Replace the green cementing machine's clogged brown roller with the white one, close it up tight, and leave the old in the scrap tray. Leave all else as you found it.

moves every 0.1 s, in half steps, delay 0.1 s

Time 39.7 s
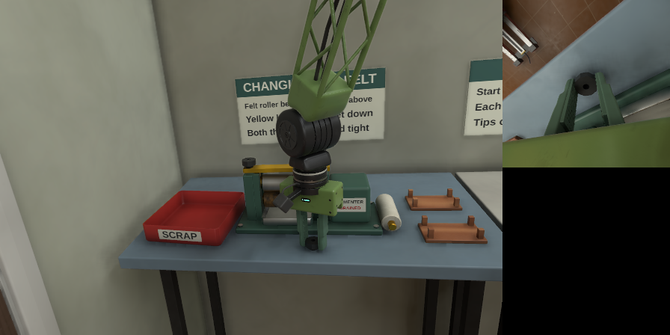C519 R523605412500600500415500552028e555444359

hold
hold
hold
hold
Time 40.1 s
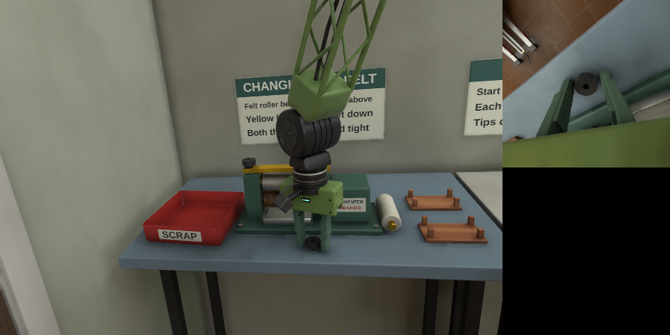C519 R523605412500600500415500552041e555444359

hold
R500484500500500500504
R498464501500504500500
R494436506500522500500
R488418515500542500500
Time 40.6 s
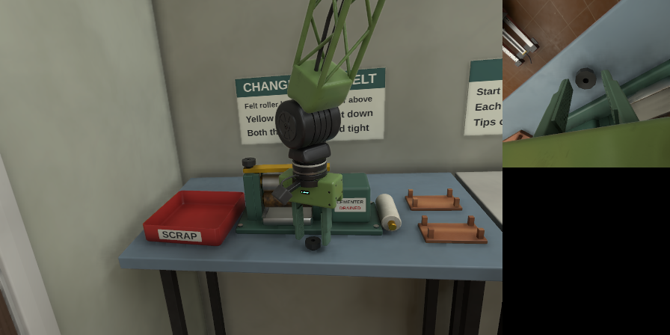C519 R522598413500600500419500558045e557440356

R477408528500560500500
R466412540500572500500
R456422551500576500500
R453428557500576500500
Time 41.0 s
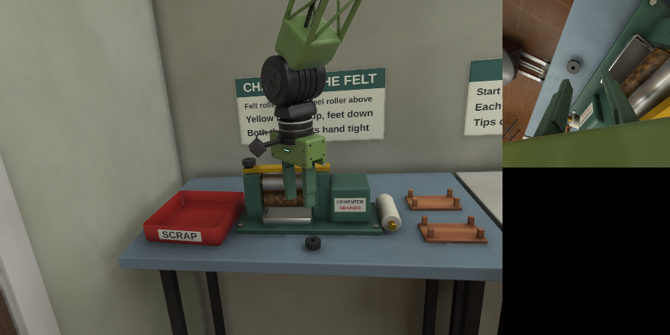C519 R515578421500600500457500591045e559434351

R447436563500576500500
R442444566500576500500
R440450570500578500500
R440458570501576502500
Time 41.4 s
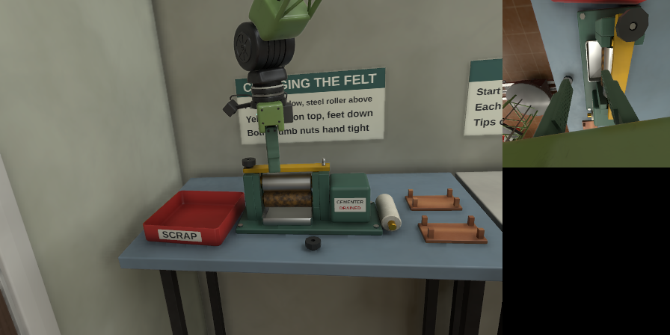C519 R503565436500600499515501599045e555439354

R444478565503566501500
R452500556502554499500
R468528536500534500500
R486544518501516502500
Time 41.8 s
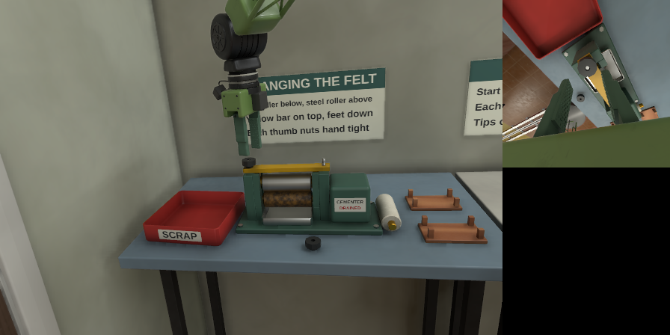C519 R494564447500600500552500585045e550449361

R494542506
R498530501500500500469
R500516500
R500508500
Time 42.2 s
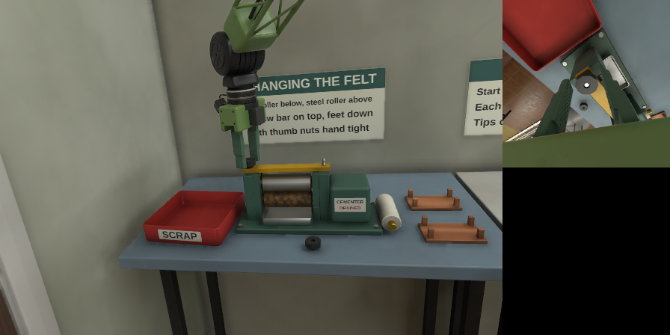C519 R493571448500600500554500584038e548453363

hold
hold
hold
hold
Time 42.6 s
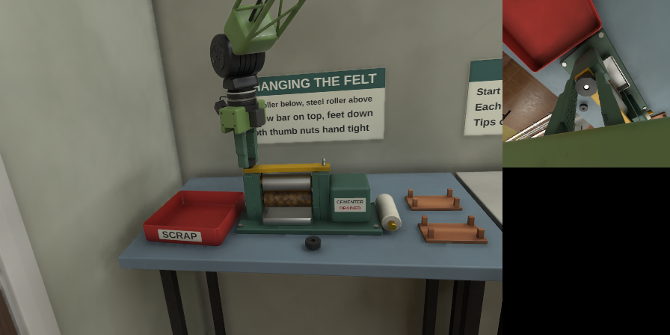C519 R493571448500600500554500584028e548453363

R500500500500466500500
R500500500500432500500
R502500499500420500500
R502500499500418500500
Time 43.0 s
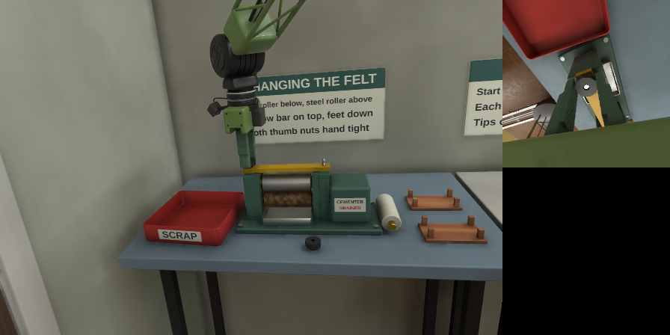C519 R493571448500600500517500599028e548453363

R500500500500418500500
R501500502500420500500
R501500502500420500500
R501500502500418500500
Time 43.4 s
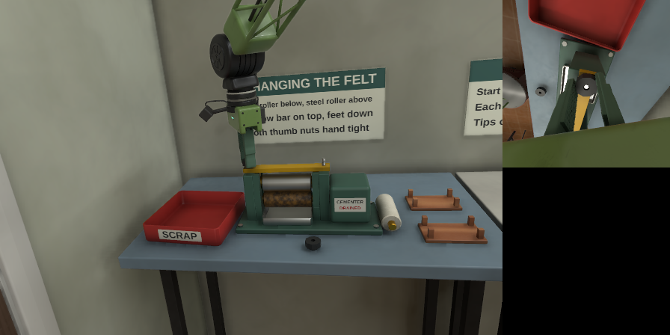C519 R493571448500600500457500590028e548453363

R501500502500418500500
R501500502500420500500
R501500502500420500500
R501500502500418500500
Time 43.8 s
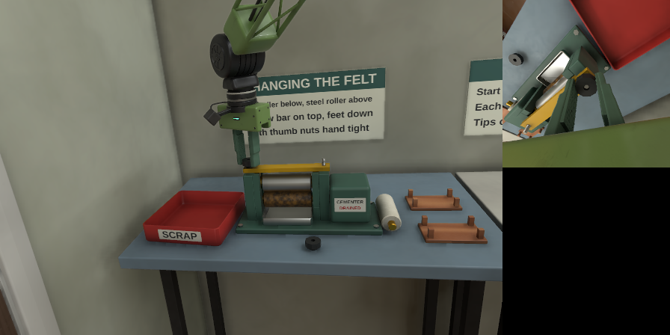C519 R493571448500600500413500549028e548453363

R500500504500418500500
R500500504500420500500
R500500504500420500500
R499500503500420500500
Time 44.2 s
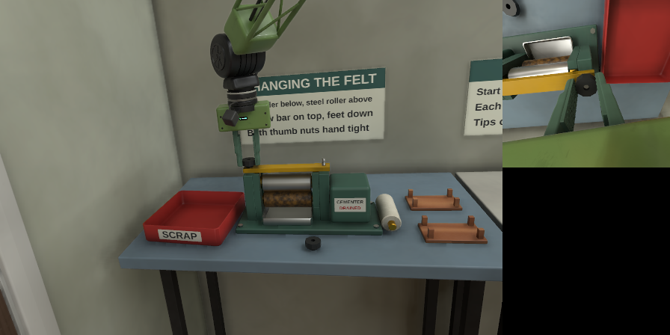C519 R493571448500600500401500489028e548452363

R499500503500418500500
R498500504500418500500
R498500504500420500500
R498500504500420500500
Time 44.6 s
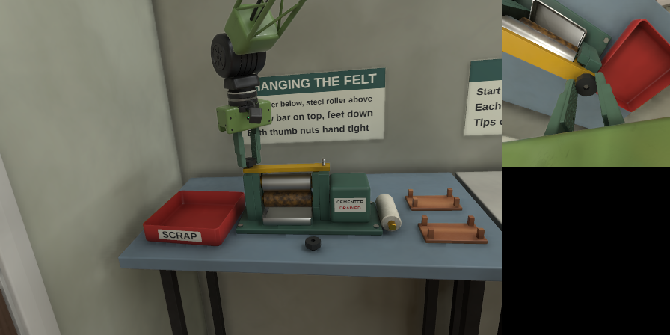C519 R493571448500600500425500434028e549452363

R498500504500418500500
R498500504500418500500
R497500502500420500500
R497500502500420500500
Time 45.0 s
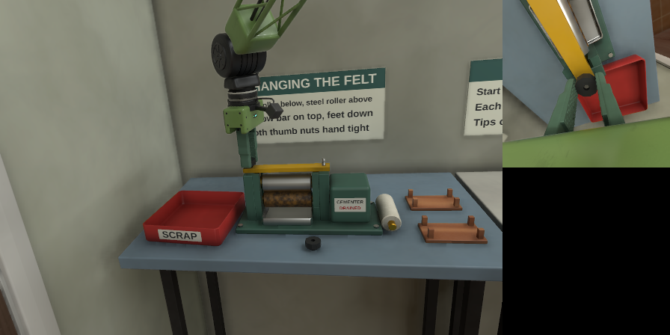C519 R494571448500600500477500403028e549452363

R497500502500418500500
R497500502500418500500
R497500502500420500500
R497500499500420500500
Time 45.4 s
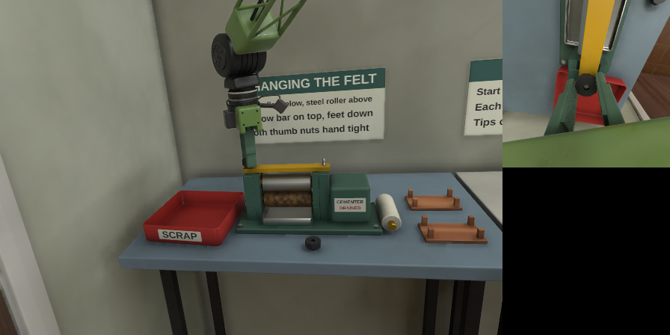C519 R494571448500600500538500407028e549453363

R497500499500420500500
R497500499500418500500
R497500499500418500500
R497500499500420500500
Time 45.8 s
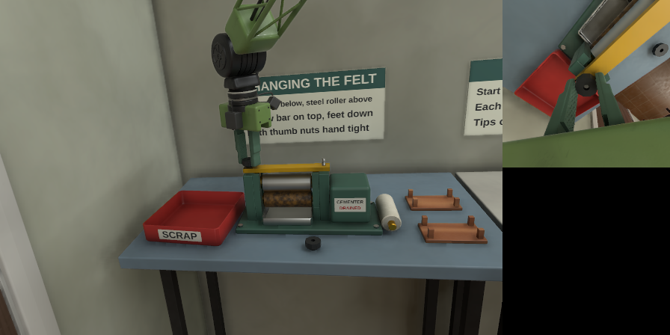C519 R493571448500600500584500446028e549453363

R499500498500420500500
R499500498500418500500
R499500498500418500500
R499500498500420500514
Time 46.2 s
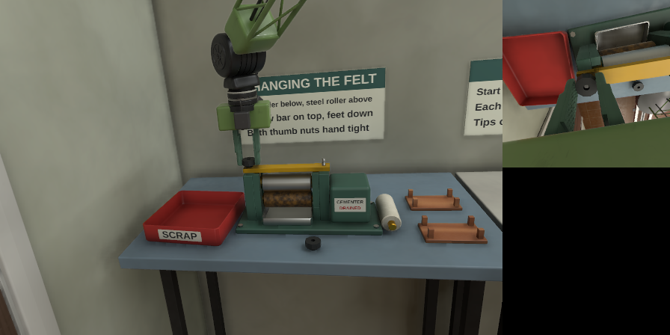C519 R493571449500600500600500505028e549453363

R499500498500440500500
hold
R500500500500494500500
hold
